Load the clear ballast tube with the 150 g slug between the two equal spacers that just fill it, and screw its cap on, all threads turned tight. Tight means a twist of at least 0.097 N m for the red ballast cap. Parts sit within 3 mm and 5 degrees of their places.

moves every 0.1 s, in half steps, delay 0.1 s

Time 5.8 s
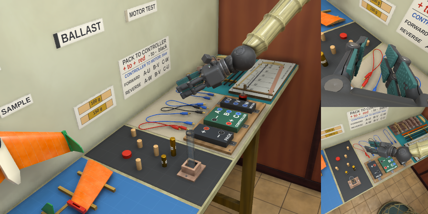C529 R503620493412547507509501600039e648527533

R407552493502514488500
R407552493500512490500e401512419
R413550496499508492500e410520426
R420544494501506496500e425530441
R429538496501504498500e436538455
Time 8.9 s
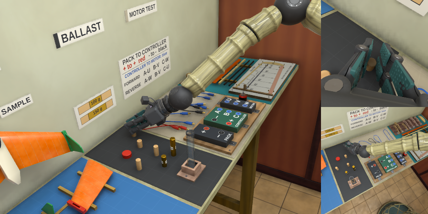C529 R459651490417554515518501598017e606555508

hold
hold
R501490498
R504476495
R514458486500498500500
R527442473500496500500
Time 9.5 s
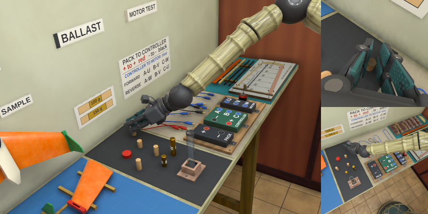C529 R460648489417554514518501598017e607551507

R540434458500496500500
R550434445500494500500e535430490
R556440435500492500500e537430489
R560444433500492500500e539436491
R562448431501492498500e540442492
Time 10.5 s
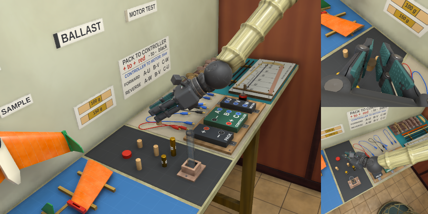C529 R490618457415553504505500600017e628519503

R563464430500494500500e533454475
R559468435501496498500e530456470
R549474444e525464476
R538482456500498500500e518474481
R532490464
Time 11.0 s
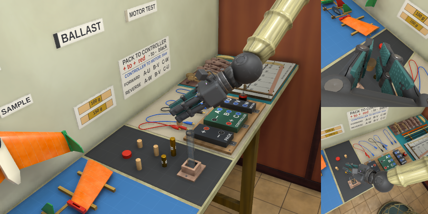C529 R506609440416554501501500600016e635509497

R527496470
R519502480
R509508489
R503512497
R500510500
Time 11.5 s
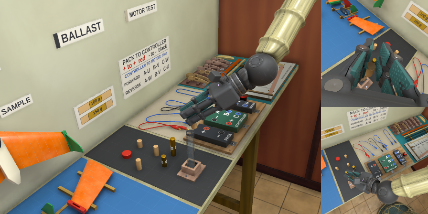C529 R511609434415553501501500600016e635509496

hold
hold
hold
hold
R498498499499500504500
R498498499500500510500
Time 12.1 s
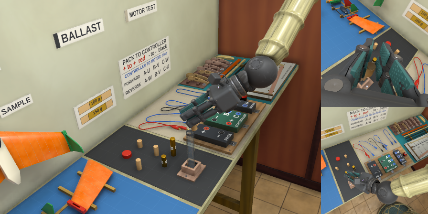C529 R511610434415552500501500600016e635510497

R498500499500500513500
R498498499500500516500
R497498497500500518500
R497498497500500518500
R498498499500500516500
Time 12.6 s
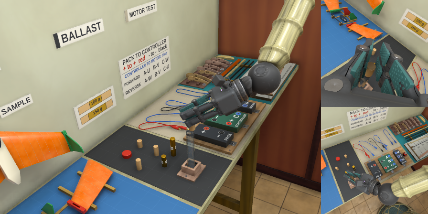C529 R510610434409541501501500600016e631518505

R498498499498500512500
R498498499499500507500
hold
hold
hold
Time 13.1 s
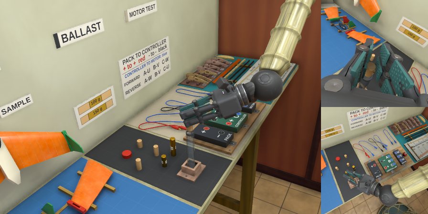C529 R510609434406534501501501600016e629522508

R500504500
R500508500
R500512500
R500516500e493506499
R500520500e490510500
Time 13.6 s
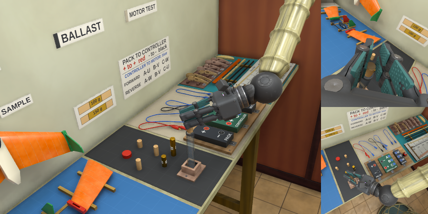C529 R510612434406534501501501600016e628523508

R501522498e489514501
R501518498e490512502
R500512500500500500522e493508502
R500506500e497504500
hold
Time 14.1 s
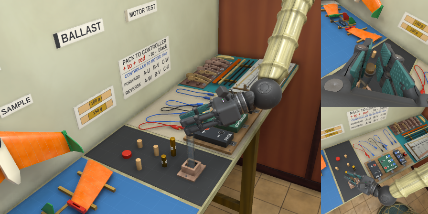C529 R510616434406534501501501600039e626526509

hold
hold
hold
R499492504500500497500
R499484514499500494500
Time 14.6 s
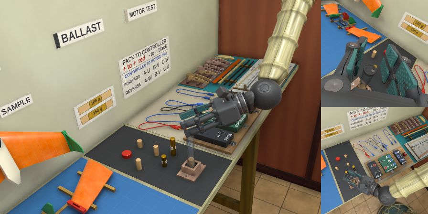C529 R510615434407536501501501600038e627525508

R496482536500502487500
R494492557501504480500
R491502570500504474500e539448481
R489520574499504470500e527452468
R479544560499502479500e497490485
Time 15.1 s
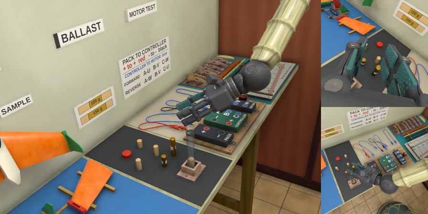C529 R508615449415552503504500600038e635514505

R472568544499502489500e471532507
R472578528e459552518
R477568512
R486548501
R490528500
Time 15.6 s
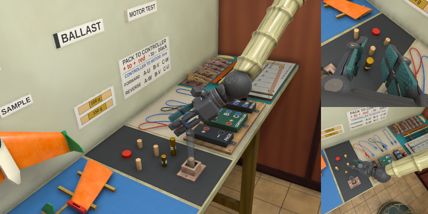C529 R501633456417556503505501600039e626526509

R496512499
hold
hold
R500500500
hold
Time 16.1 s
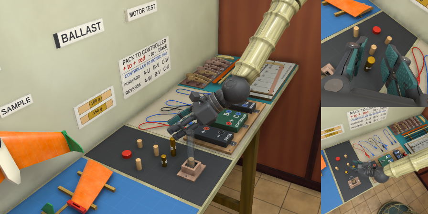C529 R501634456417556504505501600038e625527509

R499504502
R497508500
R493514499
R487520500
R487524500
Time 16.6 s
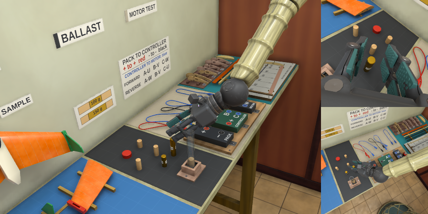C529 R499637456417556504505501600038e623530510

R487524500
R492518501
R496510499
hold
R500500500
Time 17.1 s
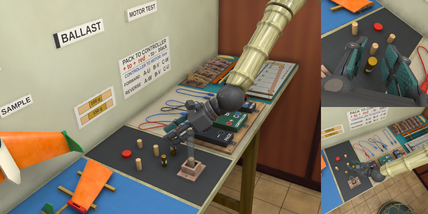C529 R497641456417556504505501600039e620534511

R499500502500500500462
hold
hold
hold
hold
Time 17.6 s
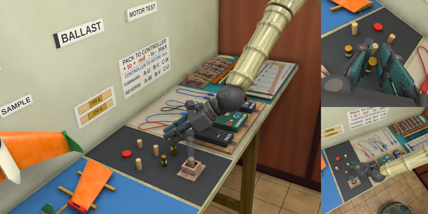C529 R497642456417556504505501600018e620534511

hold
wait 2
R501490498
R501476498
R501454498500498500500e519458480
R504434495
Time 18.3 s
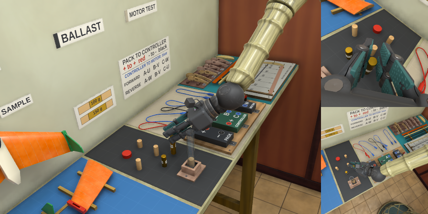C529 R497637456417556503504501600017e622530509

R506416489500498500500
R509404486500496500500
R512400479500494500500e550418448
R518404468500494500500e551420441
R528416453501496498500
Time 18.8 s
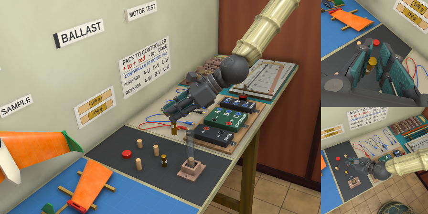C529 R501609450417556499500501600017e635510497

R533428444500496500500
R535442441500496500500
R534458443
R528478453500498500500
R521494465e506490484
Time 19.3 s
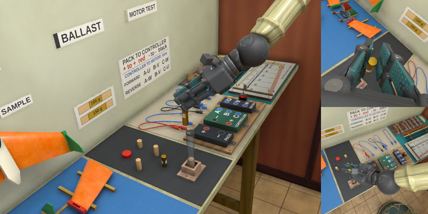C529 R509598435418557498497500600017e644497484

R510508482e497500497
R504512493e491508505
R501510498e494508508
R500506500e495506506
Re496502502
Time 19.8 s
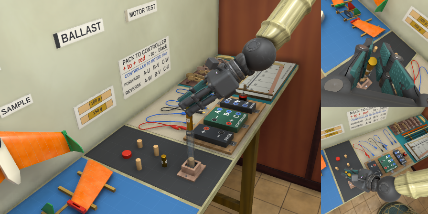C529 R510600433418557497497501600017e643498485

R500500500
hold
hold
R501504498
R501508498
R501512498
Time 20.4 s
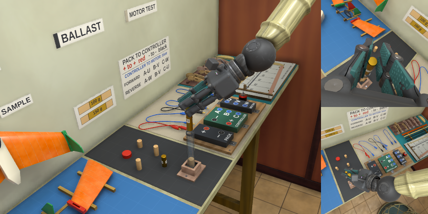C529 R510601433418557497497501600017e642499486

R502516501
R502522501
R500528500
R501534498
R501538498e476526517
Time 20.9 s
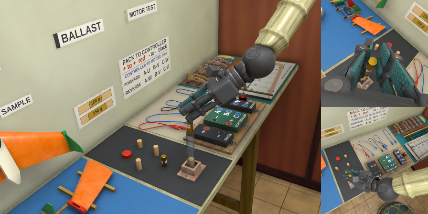C529 R510607433418557497497500600017e637504490

R500534500e479524513
R500530500e481522513
R500520500e487516510
R500512500500500500521e492510506
R500504500e496504502
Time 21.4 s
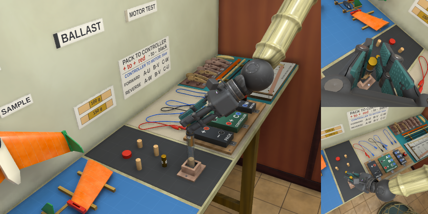C529 R510615433418557497497501600017e633509493

hold
hold
hold
hold
hold
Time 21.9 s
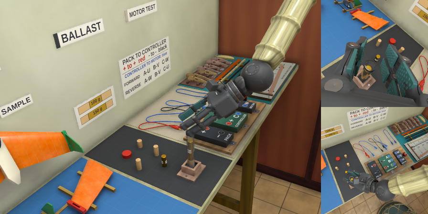C529 R510616433418557497497501600039e633509493

hold
R497492503
R492484509
R476488527
R459502544
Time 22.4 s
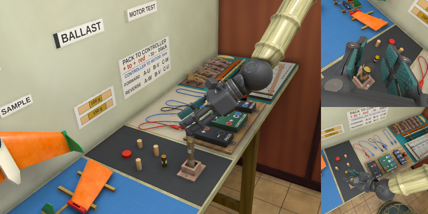C529 R508613436417556497497500600039e634508493

R445522558500500503500e479534529
R437536567
R436542569500498503500
R436546572
R437550570500500503500
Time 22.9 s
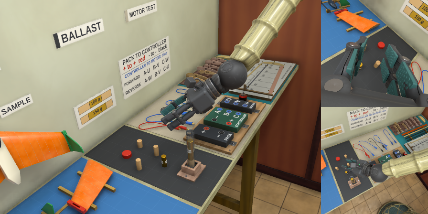C529 R491623454417555497496500600039e626522503

R437552564e462568536
R438554560499500502500e463566526
R440554554e464568522
R447556542e465566518
R456552528e467560512
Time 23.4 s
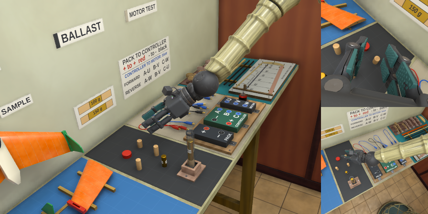C529 R476636469416555496496501600039e616539510

R470540514e475546508
R485526503e483530504
R496512499e493514502
R498504499e497506500
Re500502500
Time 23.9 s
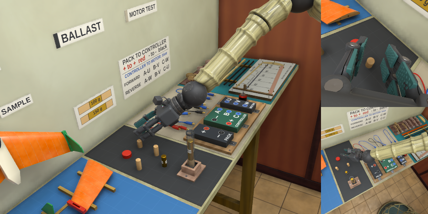C529 R470644472416554496496501600039e612546511

hold
hold
R497504500
R493512499
R488522498
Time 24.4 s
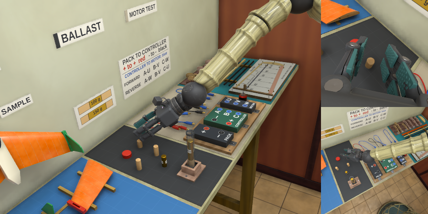C529 R469646471416554497496501600039e611548511

R486528499
R487524500
R492514501
R497506500
R498502499
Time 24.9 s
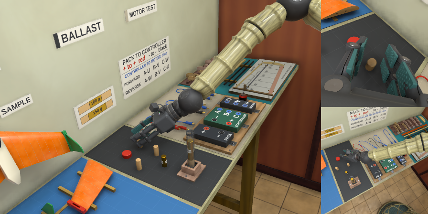C529 R467651471416554497496501600039e608553511

R500500500
R500500500500500500461
hold
hold
hold
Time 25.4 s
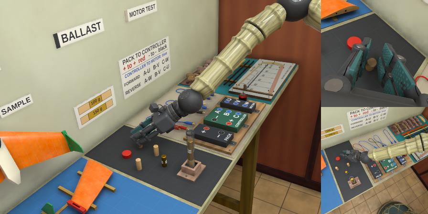C529 R467651471416554497496501600017e608553511

hold
hold
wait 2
R503490497
R507478495
R517464486e511460486
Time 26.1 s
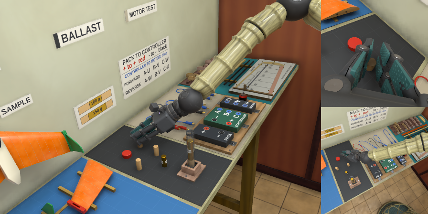C529 R467649471416554497496501600017e609551510

R529452474e518446484
R542440465e528436484
R551434457e535430482
R555434452500498500500e538428482
R558436449
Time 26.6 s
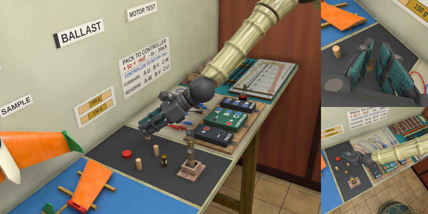C529 R479633461416554496496501600017e617534506

R558440449
R559440447500498500500
R560440449
R562440447501498498500e546432466
R563444446501498498500e546434460
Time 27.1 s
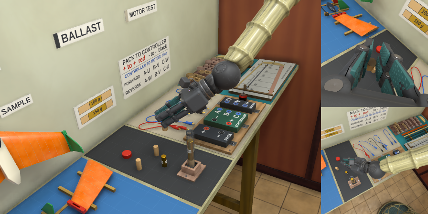C529 R495616447416554495495500600017e629517501

R561448444500498500500e546440463
R556458450
R550472455
R535492467
R521508481
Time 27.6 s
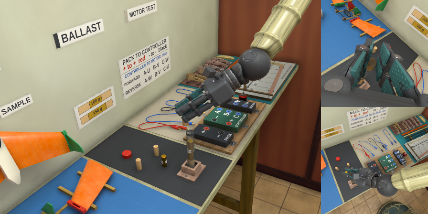C529 R509607434416554495494500600017e638506494

R509516492
R501514498
R500512497
R500508497
R500504500
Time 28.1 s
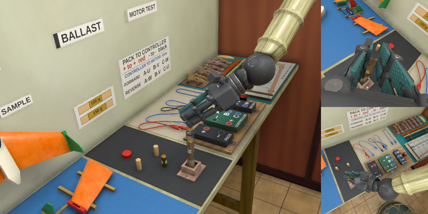C529 R510610433416554495494500600017e636508496

hold
hold
hold
R501504498
R503510500
R500516500
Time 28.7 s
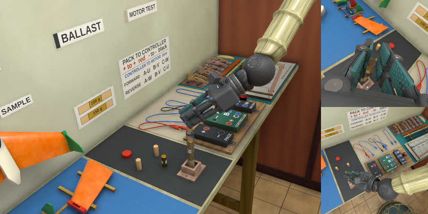C529 R511611433416554495494500600017e636509497

R500518500
R500516500
R500512500500500500522
R500508500
hold
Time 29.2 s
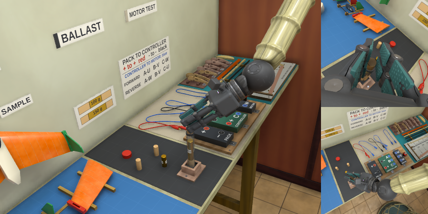C529 R511615433416554495494500600022e633512499

hold
hold
hold
R496492502
R491486505500498500510e508488491
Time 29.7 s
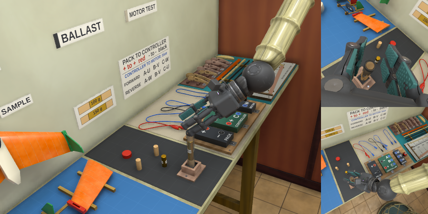C529 R510615434416554495494500600039e633512498

R474490515500496500500
R456504526500494500500
R435522538500490500500
R426536543500486500500
R425544544500482500500
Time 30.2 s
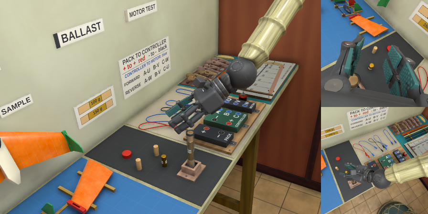C529 R497618441417554488486500599049e628518502

R424548541499480502500
R424550541499480502500
R426552543499480502500
R427554541502484501500
R429554540502486501500
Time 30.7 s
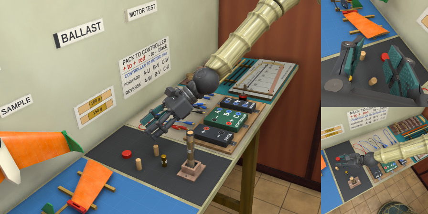C529 R477631453420554473469500595049e617538510

R434550533499490502500
R443546528
R450542523
R459540515502500501500
R471532507
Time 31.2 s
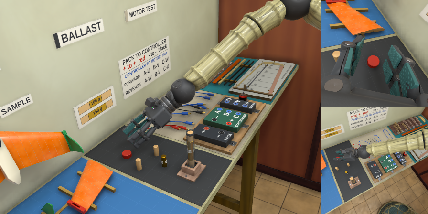C529 R461644460421553469464500593049e607554509

R483522502500500500500
R493510499
R498502499
hold
hold
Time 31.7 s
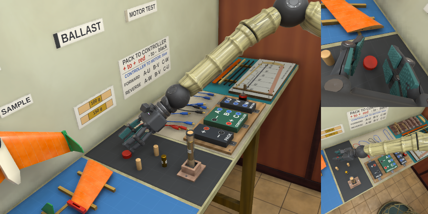C529 R459647460421553469464500593049e605557508

R500504500
R496508499
R491516498
R490522497
R489526494
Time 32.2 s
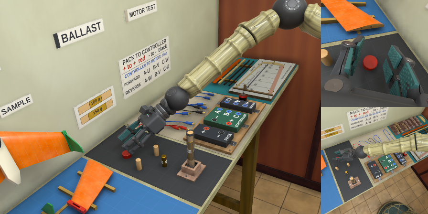C529 R458650460421553469464500593049e604560508

R488524495
R491518498
R496512499
hold
hold
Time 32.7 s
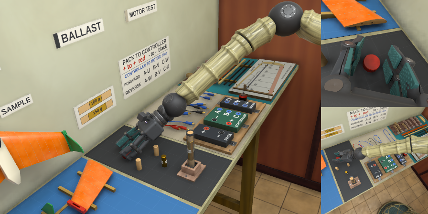C529 R456655459421553469464500593049e602564507

R500498500500500500482
hold
hold
hold
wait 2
R501490498
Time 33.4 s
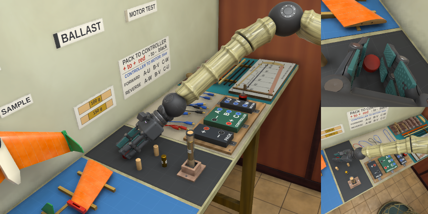C529 R456655459421553469464500593032e602564507

R501476498500502500500
R508452496
R520434491500504500500
R537422484500506500500
R550418477500508500500
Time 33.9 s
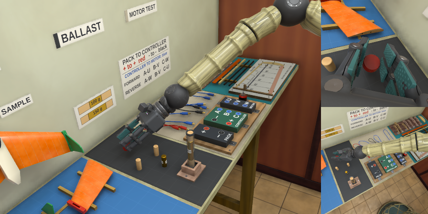C529 R461639457420553473468500595032e606551505

R561422470500510500500
R570432465500510500500e550410487
R579442461500510500500e550416487
R581448461501510498500e550424489
R584452461500510497500e552432491
